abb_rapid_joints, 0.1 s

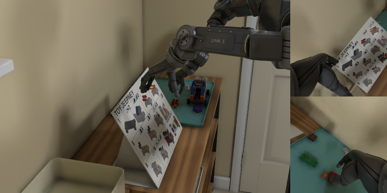R joints 64 67 -111 116 13 -60 106, 426 -314 868, 0 0 -100, 93 -37 0, 14, tips 12 21 105, 13 58 105, 5 37 62, -9 33 55, -18 33 50. L joints 118 74 -120 122 78 -49 28, 483 259 1118, 0 0 -100, -91 42 0, 81, tips 13 10 103, 18 -89 104, 3 -90 105, -11 -90 102, -24 -88 86. Torso joints 831. Base. Camera 465 1296 1570, 6 -91 -41, -100 -6 -1
T_ROB_R: MoveAbsJ [64.1,67.4,-110.8,116.2,13.1,-59.8,106.2], vmax, fine, tool0;
T_ROB_R: g_MoveTo 13.8;
T_ROB_R: Set_thumb [12.4,20.9,104.6];
T_ROB_R: Set_index [12.9,57.8,105.1];
T_ROB_R: Set_middle [5.1,36.8,62.4];
T_ROB_R: Set_ring [-8.6,33.3,55.2];
T_ROB_R: Set_little [-18.1,32.6,49.8];
T_ROB_L: MoveAbsJ [117.6,73.6,-120.4,121.6,78.0,-48.8,27.7], vmax, fine, tool0;
T_ROB_L: g_MoveTo 80.6;
T_ROB_L: Set_thumb [12.7,10.4,103.3];
T_ROB_L: Set_index [17.7,-89.0,104.2];
T_ROB_L: Set_middle [3.3,-89.6,105.2];
T_ROB_L: Set_ring [-10.5,-90.1,102.1];
T_ROB_L: Set_little [-23.6,-87.9,85.7];
Set_torso [831.5];
Set_base [0.0,0.0,0.0];

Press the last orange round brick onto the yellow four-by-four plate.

T_ROB_R: MoveAbsJ [60.3,62.7,-111.6,109.9,9.0,-57.8,111.4], vmax, fine, tool0;
T_ROB_R: Set_thumb [12.5,20.7,104.6];
T_ROB_R: Set_index [12.4,57.6,105.1];
T_ROB_R: Set_middle [5.1,36.7,62.4];
T_ROB_R: Set_little [-17.8,32.6,49.8];
T_ROB_L: MoveAbsJ [117.6,73.7,-120.4,121.7,77.9,-48.8,27.7], vmax, fine, tool0;
Set_base [0.0,0.1,0.0];
